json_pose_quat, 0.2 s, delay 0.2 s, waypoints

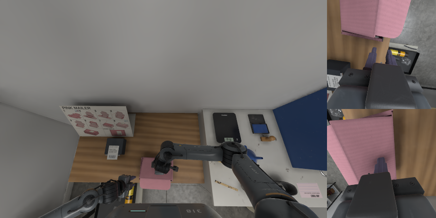R 155 38 909, -9 16 -98, 100 -4 -9, 0. L 67 190 910, 5 -27 -96, -100 5 -6, 30. Base. Head 0 69. Camera 216 0 1748, 36 0 -93, 0 -100 0
{"right": {"position": [0.155, 0.038, 0.909], "rotation": [0.087, -0.720, -0.689, -0.023], "gripper": 0.000}, "left": {"position": [0.067, 0.190, 0.910], "rotation": [0.075, 0.678, -0.722, 0.115], "gripper": 0.030}, "base": [0.000, 0.000, 0.000], "head": [-0.001, 1.200]}

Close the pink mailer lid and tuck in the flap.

{"right": {"position": [0.156, 0.037, 0.910], "rotation": [0.086, -0.720, -0.688, -0.025]}, "left": {"position": [0.030, 0.183, 0.917], "rotation": [0.053, 0.681, -0.721, 0.118], "gripper": 0.000}, "head": [0.000, 1.200]}
